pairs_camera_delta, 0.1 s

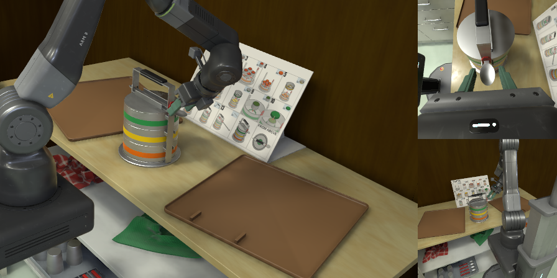R -76 -81 1469, -52 42 74, 72 -25 65, 48. Base. Camera 1552, 10 -88 -46

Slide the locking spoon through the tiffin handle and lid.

position x=+12 y=-26 z=-24 | base forward=+0 left=+0 turn_left=+0.0
